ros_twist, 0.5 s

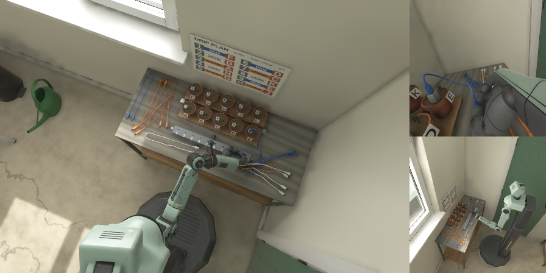R 567 -192 45, 73 -23 -65, -25 -97 6, 0, tips 22 42 128, 26 69 131, 8 52 82, -13 48 73. Base. Camera 231 -148 1519, 22 10 -97, 38 -92 0

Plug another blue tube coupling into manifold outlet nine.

twist: {linear: {x: 0.003, y: 0.003, z: -0.027}, angular: {x: 0.00, y: 0.00, z: 0.00}}
gripper: {position: 0.000}
thumb: {thumb_x: 0.000, thumb_y: 0.000, thumb_z: 0.000}
index: {index_x: 0.000, index_y: 0.000, index_z: 0.000}
middle: {middle_x: 0.000, middle_y: 0.001, middle_z: -0.008}
ring: {ring_x: 0.000, ring_y: 0.003, ring_z: -0.007}
cmd_vel: {linear: {x: 0.000, y: 0.000}, angular: {z: 0.000}}
